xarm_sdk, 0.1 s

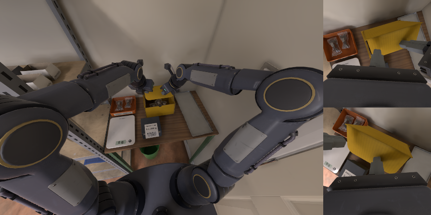R 518 -120 1081, 43 33 -84, 55 -83 -5, 0. L 515 -21 1113, 46 -22 -86, -39 -92 3, 0. Base. Head -11 50. Camera 47 -15 1524, 62 -12 -77, -19 -98 0
right.set_servo_cartesian([518.0, -119.9, 1081.3, -176.5, -32.8, 31.4])
right.set_gripper_position(0)
left.set_servo_cartesian([515.5, -20.7, 1112.6, 178.1, -30.4, -21.7])
left.set_gripper_position(0)
base.move(0.0, 0.0, 0.0)
head.move(-11.1, 50.4)

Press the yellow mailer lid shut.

right.set_servo_cartesian([519.1, -119.9, 1080.4, -176.4, -32.7, 31.3])
left.set_servo_cartesian([548.1, -33.6, 1126.3, 176.2, -25.6, -27.8])
left.set_gripper_position(13)
base.move(0.0, 0.1, 0.0)
